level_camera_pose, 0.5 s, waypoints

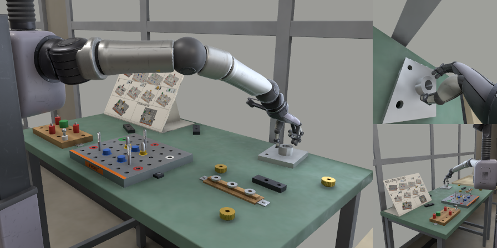R 317 368 1047, 0 100 0, 92 0 39, 52, tips 12 7 104, 20 72 105, 5 72 105, -9 34 55. Base. Camera 421, 0 28 96, 100 0 0
R579592512500600500592500539052t500500500i500500500m500500500r500500500 B500500500

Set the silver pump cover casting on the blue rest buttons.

R579597512500600500592500539048t500502500i500498500m500498500
